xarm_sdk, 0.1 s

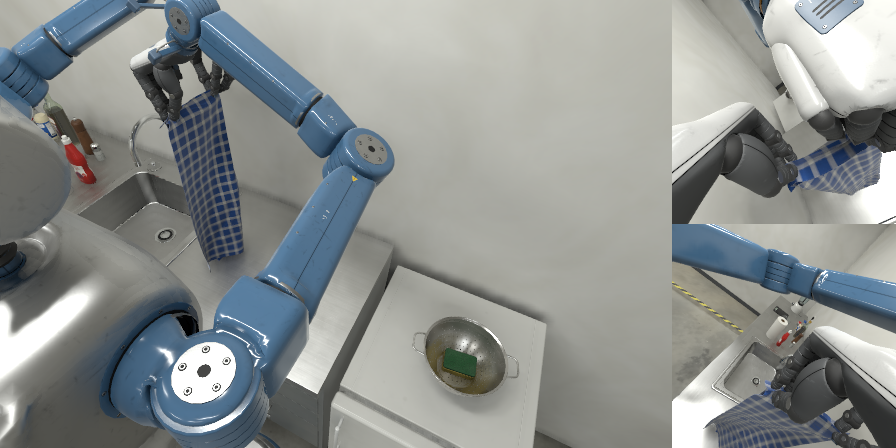R 566 302 658, 0 7 -100, -1 100 7, 0, tips 19 45 176, 32 64 176, 4 66 176, -14 61 79, -31 60 72. L 726 279 657, -1 4 -100, -1 100 4, 0, tips 24 -48 176, 33 -69 178, 8 -66 176, -14 -61 80, -31 -60 72. Camera -10 -437 1149, 63 29 -72, 45 -89 3
right.set_servo_cartesian([565.9, 302.2, 658.3, 176.1, 0.1, -179.6])
right.set_gripper_position(0)
right.move_thumb(19.5, 45.4, 175.7)
right.move_index(31.7, 64.1, 175.8)
right.move_middle(3.7, 65.5, 175.8)
right.move_ring(-14.2, 60.6, 79.4)
right.move_little(-31.1, 59.6, 72.1)
left.set_servo_cartesian([725.9, 279.1, 657.1, 177.6, -0.5, -179.7])
left.set_gripper_position(0)
left.move_thumb(24.4, -48.2, 175.6)
left.move_index(32.9, -68.8, 177.7)
left.move_middle(8.5, -66.0, 176.4)
left.move_ring(-14.0, -61.2, 79.7)
left.move_little(-31.2, -59.6, 72.0)

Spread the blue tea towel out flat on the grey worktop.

right.set_servo_cartesian([563.0, 319.7, 686.0, 175.1, 0.1, -179.6])
right.move_thumb(24.9, 76.8, 164.5)
right.move_index(28.9, 54.1, 171.4)
right.move_middle(6.8, 55.2, 169.4)
right.move_ring(-14.8, 60.6, 79.5)
right.move_little(-30.3, 59.2, 72.5)
left.set_servo_cartesian([727.0, 295.0, 684.7, 176.8, -0.4, -179.7])
left.move_thumb(25.2, -79.1, 163.6)
left.move_index(28.9, -54.1, 170.7)
left.move_middle(7.1, -54.7, 168.9)
left.move_ring(-14.2, -61.6, 79.5)
left.move_little(-30.6, -59.4, 72.3)
